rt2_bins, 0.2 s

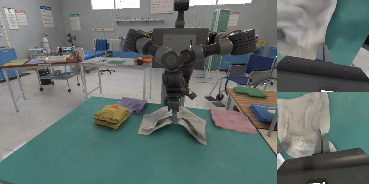R 564 -7 873, -6 12 -99, 99 -8 -7, 2. L 419 9 873, 9 -11 -99, -99 8 -10, 2. Base. Camera 1242 -55 1277, -91 -18 -37, -19 98 0

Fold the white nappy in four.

0 129 127 155 132 128 127 249 129 128 155 122 127 127 255 128 128 128
